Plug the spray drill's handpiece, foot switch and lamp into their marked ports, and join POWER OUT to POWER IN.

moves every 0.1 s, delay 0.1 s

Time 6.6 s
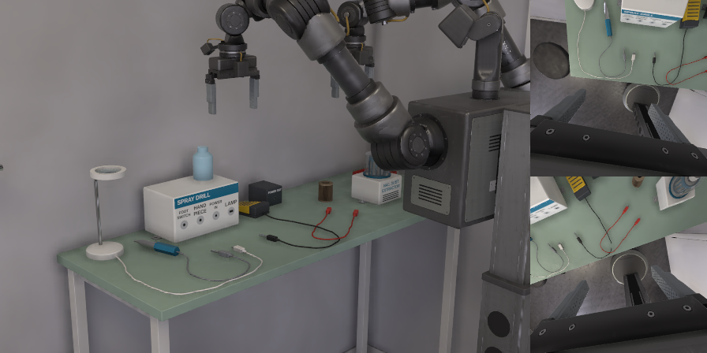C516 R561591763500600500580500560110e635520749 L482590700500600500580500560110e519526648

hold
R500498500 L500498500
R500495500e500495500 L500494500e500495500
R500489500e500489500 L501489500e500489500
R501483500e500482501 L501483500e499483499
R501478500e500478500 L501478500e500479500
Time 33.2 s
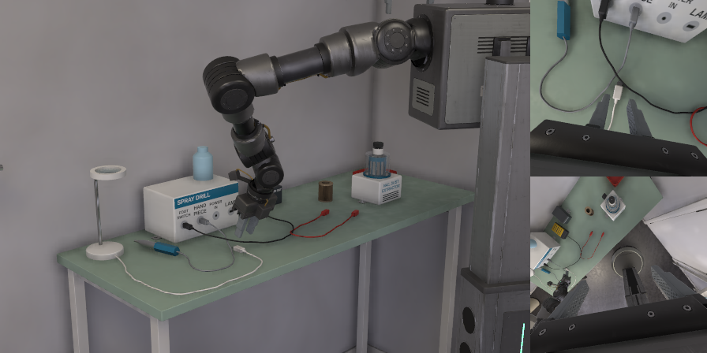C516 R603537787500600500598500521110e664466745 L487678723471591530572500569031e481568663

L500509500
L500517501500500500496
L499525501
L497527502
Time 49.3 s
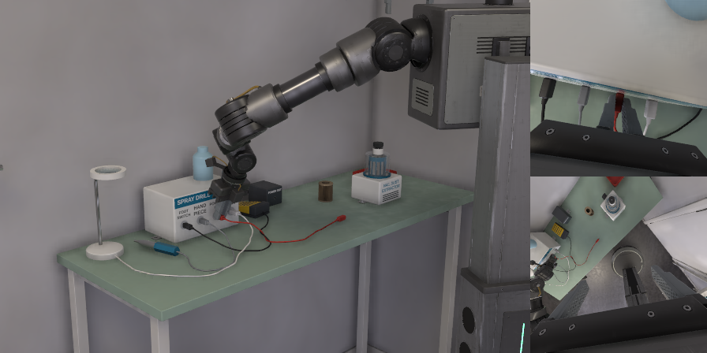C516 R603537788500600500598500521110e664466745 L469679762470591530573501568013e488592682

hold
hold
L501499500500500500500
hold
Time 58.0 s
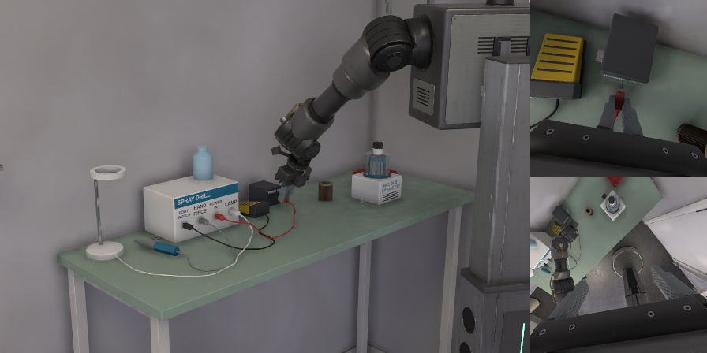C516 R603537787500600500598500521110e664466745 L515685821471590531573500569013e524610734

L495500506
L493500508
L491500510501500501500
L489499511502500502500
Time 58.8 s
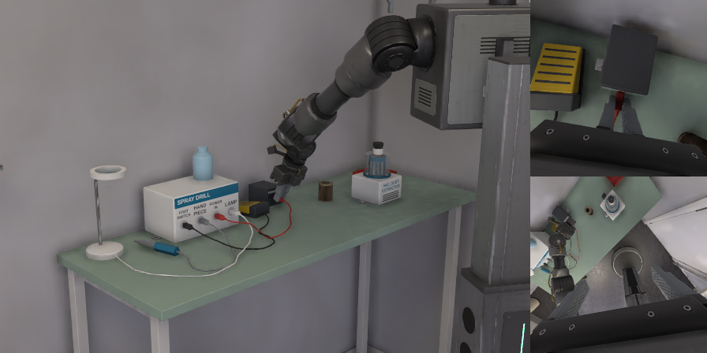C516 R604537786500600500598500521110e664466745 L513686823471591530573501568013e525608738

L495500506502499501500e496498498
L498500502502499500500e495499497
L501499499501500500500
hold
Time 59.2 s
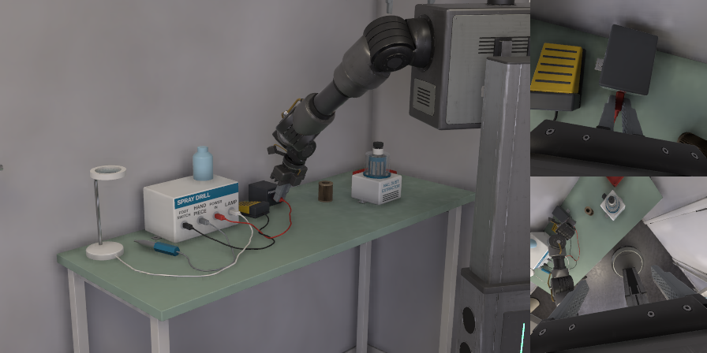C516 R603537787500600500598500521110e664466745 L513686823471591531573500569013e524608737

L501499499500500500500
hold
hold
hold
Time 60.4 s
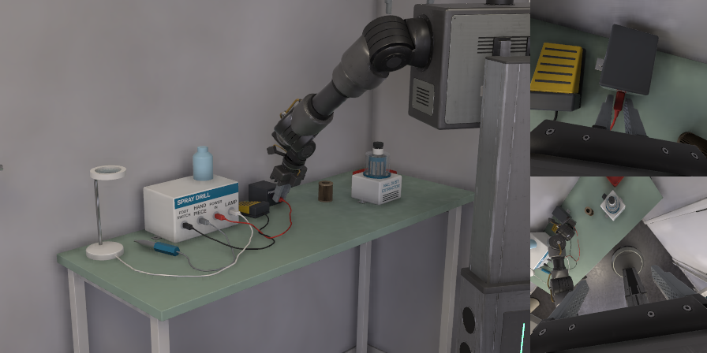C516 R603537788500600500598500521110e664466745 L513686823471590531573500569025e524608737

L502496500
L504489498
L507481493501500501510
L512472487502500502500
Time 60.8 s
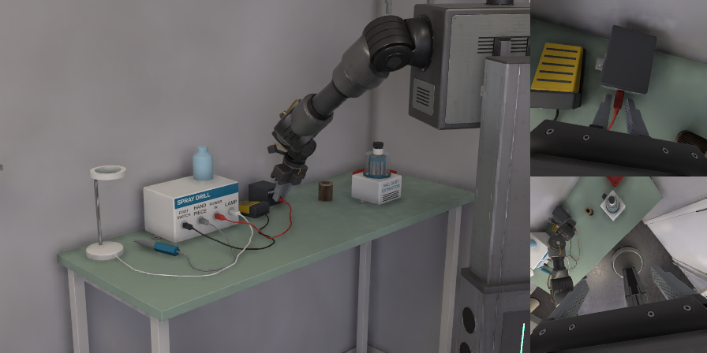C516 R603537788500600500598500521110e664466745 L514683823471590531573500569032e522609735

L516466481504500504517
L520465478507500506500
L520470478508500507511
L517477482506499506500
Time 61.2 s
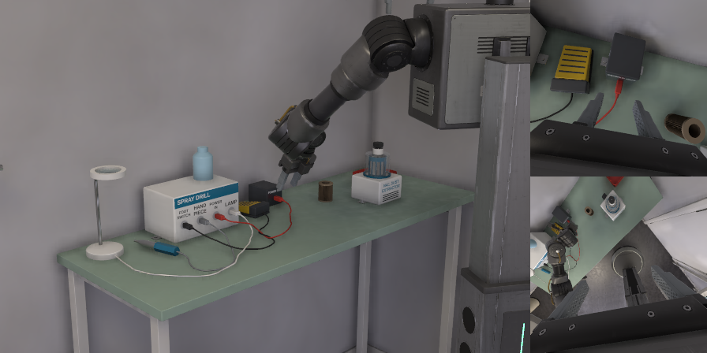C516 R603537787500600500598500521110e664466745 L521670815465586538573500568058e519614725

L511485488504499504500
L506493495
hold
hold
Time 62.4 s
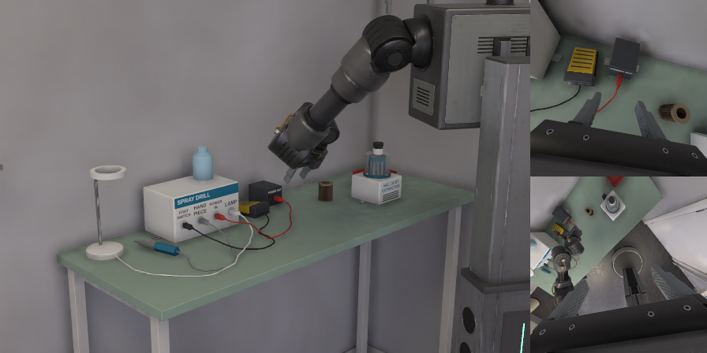C516 R603537787500600500598500521110e664466745 L524665811461582541572500569060e519616722

done
